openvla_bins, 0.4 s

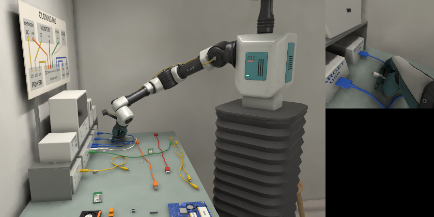R -276 180 1431, -37 90 22, -2 -25 97, 0, tips 18 35 105, 19 55 106, 6 44 71, -10 40 64, -21 39 57. Base. Camera 470, 0 -98 -21

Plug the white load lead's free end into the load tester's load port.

129 130 129 128 128 128 0 128 127 129 128 130 129 128 128 124 128 128 125 128 128 126 128 128 128
